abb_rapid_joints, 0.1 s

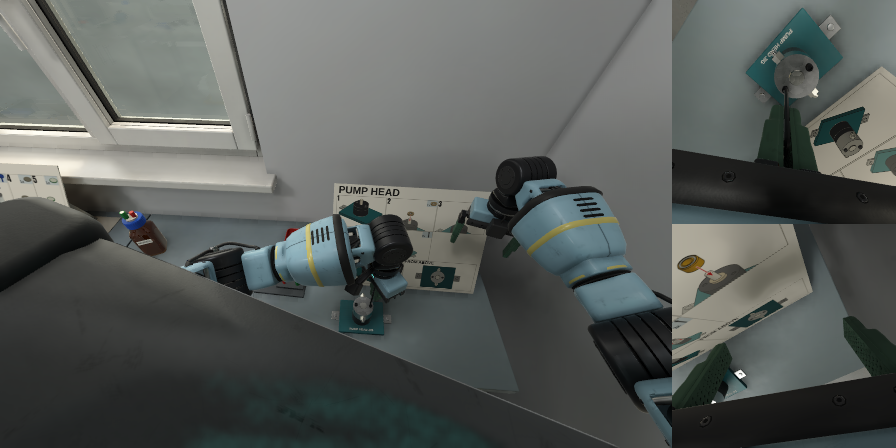R joints 68 8 -47 53 43 -97 29, 583 -147 205, 1 0 -100, 0 -100 0, 110. L joints 49 15 -61 93 43 -101 21, 400 53 135, 1 0 -100, 65 76 1, 4. Torso joints 518. Base. Head 22 48. Camera 83 29 721, 62 25 -74, 37 -93 0
T_ROB_R: MoveAbsJ [67.6,8.3,-46.9,52.6,43.1,-97.4,29.4], vmax, fine, tool0;
T_ROB_R: g_MoveTo 110.0;
T_ROB_L: MoveAbsJ [49.2,14.8,-61.5,93.3,43.2,-101.1,20.8], vmax, fine, tool0;
T_ROB_L: g_MoveTo 3.7;
Set_torso [518.3];
Set_base [0.0,0.0,0.0];
Set_head [22.0,48.1];

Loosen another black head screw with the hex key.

T_ROB_L: MoveAbsJ [53.1,16.5,-67.3,93.9,47.8,-97.6,-4.6], vmax, fine, tool0;
T_ROB_L: g_MoveTo 0.1;
